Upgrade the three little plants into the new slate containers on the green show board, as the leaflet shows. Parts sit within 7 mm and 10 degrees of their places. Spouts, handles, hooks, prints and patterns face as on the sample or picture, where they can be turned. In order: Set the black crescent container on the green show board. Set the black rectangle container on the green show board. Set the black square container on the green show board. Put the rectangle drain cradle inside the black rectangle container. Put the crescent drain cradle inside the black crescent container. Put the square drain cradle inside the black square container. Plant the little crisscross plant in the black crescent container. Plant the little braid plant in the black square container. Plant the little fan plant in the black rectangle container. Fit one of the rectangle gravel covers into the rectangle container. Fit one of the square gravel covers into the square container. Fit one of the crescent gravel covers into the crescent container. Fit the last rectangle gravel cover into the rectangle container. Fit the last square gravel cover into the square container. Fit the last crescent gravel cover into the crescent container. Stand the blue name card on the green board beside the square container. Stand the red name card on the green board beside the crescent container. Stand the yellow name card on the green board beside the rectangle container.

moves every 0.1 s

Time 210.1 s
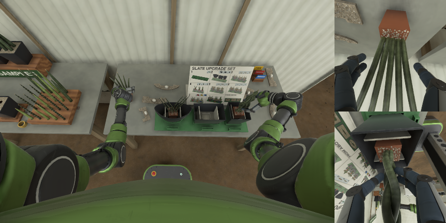C565 R620703354438579499501499400023t500479646i512517646m488521647e592642279 L426716397507569572400504506105t500562646i512440647m488440647e444653273

R500508499
R499506499
R499504499
hold
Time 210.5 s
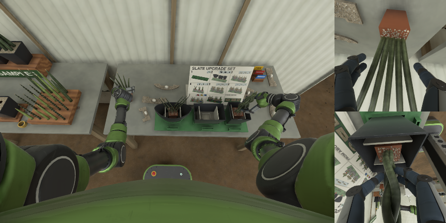C565 R621705354439579499501499400023t500479646i512517646m488521647e593642279 L426716397507569572400504506105t500562646i512440647m488440647e444653273

hold
hold
hold
Rt500505499i500497499m500495499 Lt500495500i500505500m500505500
Rt500499500i500500501m500500501
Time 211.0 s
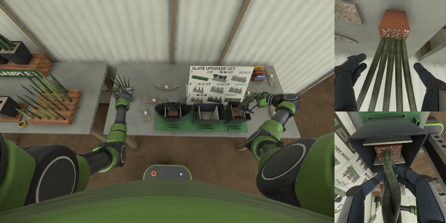C565 R621706354439579499501500400023t500479646i512517646m488521647e593642280 L426716397507569572400504506104t500561646i512440647m488440647e444653273

Rt500498500i500502500m500502500 Lt500495500i500505500m500505500
Rt500497500i500503500m500503500 Lt500495500i500505500m500505500
Rt500496500i500504499m500504499 Lt500495500i500505500m500505500
Rt500493500i500509500m500507500 Lt500495500i500505500m500505500
